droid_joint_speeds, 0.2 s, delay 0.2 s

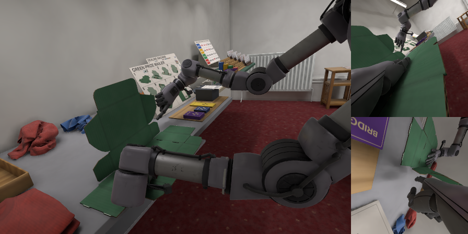R joints 44 9 63 51 -67 -139, 764 -245 864, 91 4 -42, -18 94 -29, 0, tips 31 82 89, 30 143 97, 5 40 64, -11 38 58, -27 36 55. L joints 33 4 61 64 -74 -77, 622 123 727, 17 -40 -90, -33 84 -43, 29, tips 56 -104 74, 30 -143 97, 5 -153 102, -20 -145 98, -44 -122 85. Torso joints 366. Base. Camera 318 580 1150, 36 -86 -36, -93 -35 -11

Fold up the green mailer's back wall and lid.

[-0.55, 0.08, 0.89, -0.07, -0.14, 1.40, 1.00, 0.000, 0.000, 0.000, 0.000, 0.000, 0.000, 0.000, 0.000, 0.000, 0.000, 0.000, 0.000, 0.000, 0.000, 0.000, -0.12, 0.06, 0.20, 0.08, -0.23, -0.05, 0.86, 0.000, 0.000, 0.000, 0.000, 0.000, 0.000, 0.000, 0.000, 0.000, 0.000, 0.000, 0.000, 0.000, 0.000, 0.000, 0.001, 0.000, 0.000, 0.00]
